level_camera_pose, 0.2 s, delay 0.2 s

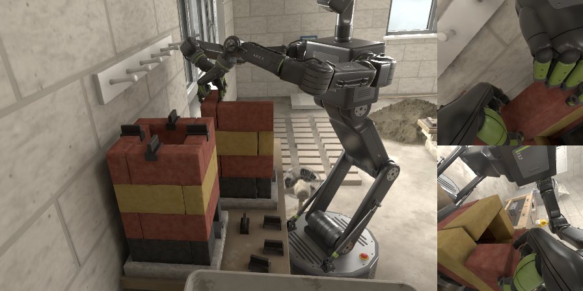R -41 389 1268, -7 85 -53, 99 -2 -16, 32, tips 15 15 125, 14 79 125, 6 45 63, -10 43 56, -22 42 51. L -58 388 1162, 0 100 -8, 99 -1 -15, 33, tips 16 -13 125, 17 -77 125, 6 -45 62, -10 -43 56, -22 -42 50. Base. Camera 813, -3 44 90, 100 7 0
R490597567493585447599498484032t500500500i500500500m500500500r500500500l500500500 L485597541500600492599499485033t500500500i500500500m500500500r500500500l500500500 B500500500

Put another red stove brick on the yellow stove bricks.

R490597567493585447599498484036t500496500i500504500 L486597541500600492599499484037t500504500i500496500l501500500
